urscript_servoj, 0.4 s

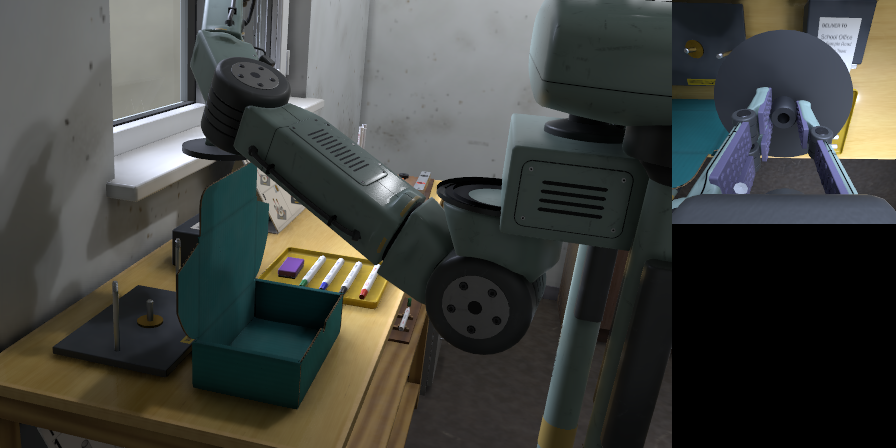R joints 11 113 79 53 -103 -112 -69, 693 -393 281, 0 0 -100, 0 -100 0, 23. Torso joints 618. Base. Camera 246 692 521, 20 -93 -32, -97 -24 7
servoj([0.1915, 1.9761, 1.3834, 0.9309, -1.7993, -1.9504, -1.2062])
rq_move(206)
set_torso([0.618])
set_base([0.000, 0.000, 0.0000])

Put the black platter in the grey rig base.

servoj([0.1924, 1.9770, 1.3828, 0.9287, -1.7993, -1.9512, -1.2049])
rq_move(230)
set_base([0.000, 0.055, -0.0009])
